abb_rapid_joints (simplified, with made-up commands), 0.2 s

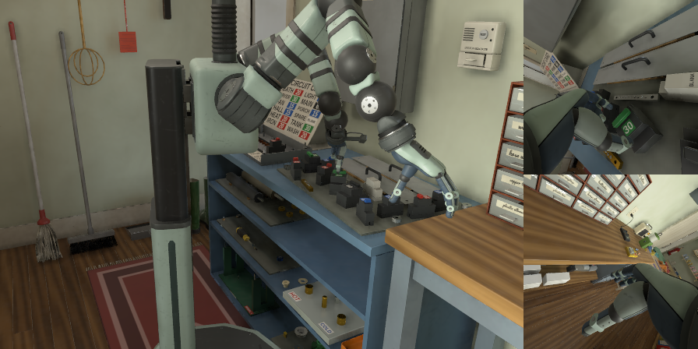R joints 141 5 -78 121 -50 3 -3, 343 -538 247, 0 0 -100, 77 -64 0, 81, tips 13 -10 103, 18 89 104, 3 90 105, -11 90 102. L joints 123 -13 40 108 66 -13 81, 439 112 97, 1 0 -100, -43 -90 0, 39, tips 13 -4 104, 13 -74 105, 5 -36 62, -9 -34 55. Torso joints 753. Base. Camera -88 -1220 566, 19 92 -33, 98 -19 1
T_ROB_R: MoveAbsJ [140.7,4.8,-78.0,120.9,-49.5,2.8,-3.5], v10, fine, tool0;
T_ROB_R: g_MoveTo 80.6;
T_ROB_R: Set_thumb [12.5,-10.4,103.3];
T_ROB_R: Set_index [17.7,89.0,104.3];
T_ROB_R: Set_middle [3.3,89.6,105.3];
T_ROB_R: Set_ring [-10.5,89.9,102.2];
T_ROB_L: MoveAbsJ [123.4,-13.3,40.4,108.5,65.8,-12.8,80.6], v10, fine, tool0;
T_ROB_L: g_MoveTo 38.7;
T_ROB_L: Set_thumb [12.6,-4.2,104.3];
T_ROB_L: Set_index [12.9,-74.5,105.5];
T_ROB_L: Set_middle [5.1,-36.4,62.2];
T_ROB_L: Set_ring [-8.7,-34.2,55.4];
Set_torso [752.5];
Set_base [0.0,0.0,0.0];

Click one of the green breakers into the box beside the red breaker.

T_ROB_L: MoveAbsJ [122.9,-13.4,40.1,108.3,65.7,-12.4,80.7], v20, fine, tool0;
T_ROB_L: g_MoveTo 37.8;
T_ROB_L: Set_thumb [12.6,-5.7,104.3];
T_ROB_L: Set_index [12.9,-72.9,105.5];
T_ROB_L: Set_middle [5.1,-36.6,61.6];
T_ROB_L: Set_ring [-8.7,-33.8,55.0];
